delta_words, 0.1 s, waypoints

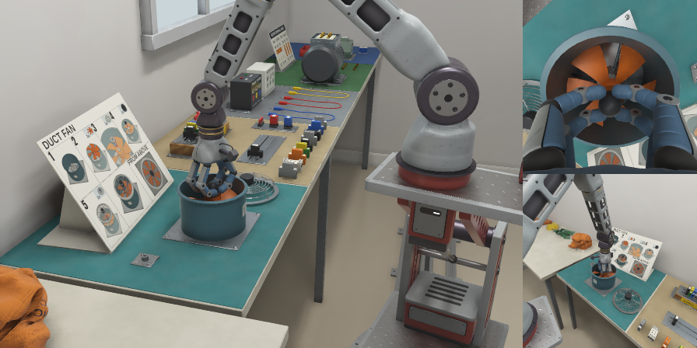R -118 618 1306, -1 100 0, -71 0 -70, 6, tips 18 -12 130, 18 11 130, -18 13 130, -18 -11 130. Base. Camera 713, 0 40 92, 100 0 0

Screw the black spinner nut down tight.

R right 0 cw 19 close 6t500509495i500486492m500485491r500514491 B500500500
